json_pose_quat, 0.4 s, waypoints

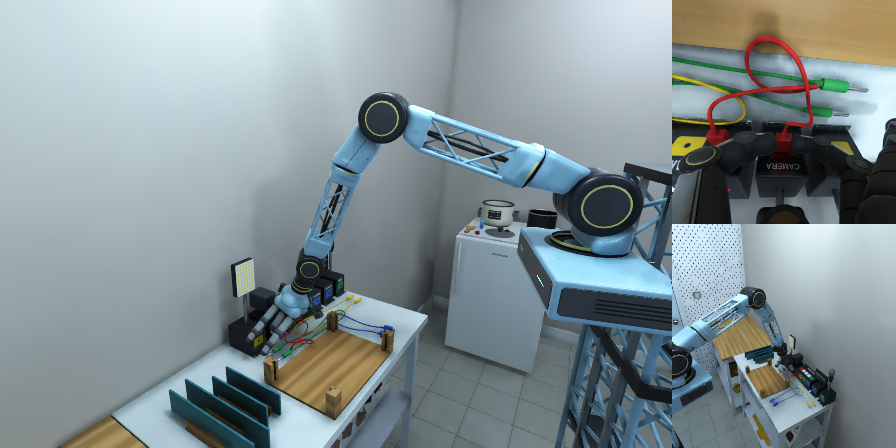R 843 -32 42, 39 -5 -92, 24 97 5, 14, tips 0 -20 157, 30 126 156, 0 17 159, -30 127 154. Camera 382 920 710, 27 -92 -28, -96 -29 1
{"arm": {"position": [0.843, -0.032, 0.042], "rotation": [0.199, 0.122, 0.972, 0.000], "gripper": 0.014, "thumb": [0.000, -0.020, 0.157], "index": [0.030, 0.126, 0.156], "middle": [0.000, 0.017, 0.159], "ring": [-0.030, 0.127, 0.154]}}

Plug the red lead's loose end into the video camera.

{"arm": {"position": [0.844, -0.034, 0.042], "rotation": [0.198, 0.126, 0.972, -0.001], "thumb": [0.000, -0.021, 0.157], "middle": [0.000, 0.017, 0.160], "ring": [-0.030, 0.127, 0.155]}}
